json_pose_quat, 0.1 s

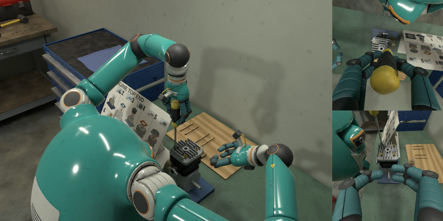R 320 -217 287, -7 83 -56, 100 7 -1, 16, tips 0 -17 129, 12 16 130, -12 16 131. L 282 -54 371, 1 0 -100, -10 99 0, 15, tips 0 17 145, 12 -19 147, -12 -10 144. Base. Camera -285 -659 1017, 52 61 -60, 76 -65 0
{"right": {"position": [0.320, -0.217, 0.287], "rotation": [0.348, -0.604, -0.644, -0.315], "gripper": 0.016, "thumb": [0.000, -0.017, 0.129], "index": [0.012, 0.016, 0.130], "middle": [-0.012, 0.016, 0.131]}, "left": {"position": [0.282, -0.054, 0.371], "rotation": [0.007, -0.052, 0.999, 0.000], "gripper": 0.015, "thumb": [0.000, 0.017, 0.145], "index": [0.012, -0.019, 0.147], "middle": [-0.012, -0.010, 0.144]}, "base": [0.000, 0.000, 0.000]}

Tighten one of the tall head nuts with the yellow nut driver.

{"right": {"position": [0.319, -0.217, 0.287], "thumb": [0.000, -0.018, 0.129], "middle": [-0.012, 0.016, 0.130]}, "left": {"position": [0.281, -0.054, 0.371], "rotation": [0.007, 0.047, 0.999, 0.000], "gripper": 0.000, "thumb": [0.000, 0.003, 0.139], "index": [0.012, -0.001, 0.140], "middle": [-0.012, -0.007, 0.143]}}
